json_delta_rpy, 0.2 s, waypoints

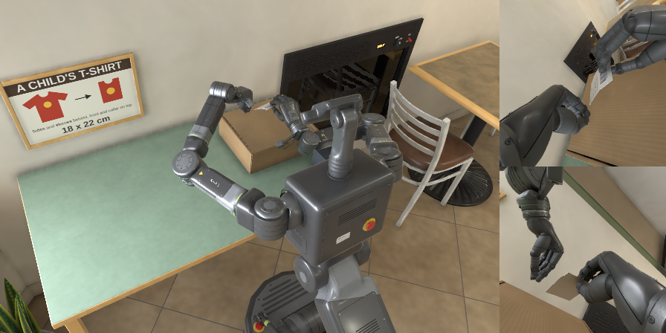R 542 -110 212, 93 -3 -38, 38 -2 93, 0, tips 16 43 122, 21 56 124, 4 59 124, -13 56 122, -27 59 109. L 611 -26 177, 12 -21 -97, -46 85 -24, 0, tips 15 -43 124, 22 -52 126, 4 -50 125, -13 -51 122, -27 -53 109. Base. Camera -487 655 1157, 59 -38 -71, -51 -86 4

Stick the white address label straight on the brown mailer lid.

{"right": {"position": {"x": 0.5, "y": -0.6, "z": -6.1}, "rotation": {"roll": -0.5, "pitch": -0.1, "yaw": 0.0}, "thumb": {"thumb_x": -0.5, "thumb_y": 1.5, "thumb_z": -0.1}, "index": {"index_x": 0.0, "index_y": -1.5, "index_z": -0.1}, "middle": {"middle_x": 0.0, "middle_y": -0.8, "middle_z": 0.0}, "ring": {"ring_x": 0.0, "ring_y": -1.7, "ring_z": 0.0}, "little": {"little_x": 0.0, "little_y": -1.2, "little_z": 0.0}}, "left": {"thumb": {"thumb_x": 0.3, "thumb_y": -3.2, "thumb_z": -1.1}, "index": {"index_x": -0.8, "index_y": 2.1, "index_z": -0.8}, "middle": {"middle_x": 0.2, "middle_y": 0.5, "middle_z": 0.3}, "ring": {"ring_x": 0.0, "ring_y": 0.1, "ring_z": 0.0}, "little": {"little_x": 0.0, "little_y": 0.1, "little_z": 0.0}}, "base": {"forward": -0.1, "left": 0.0, "turn_left": 0.0}}
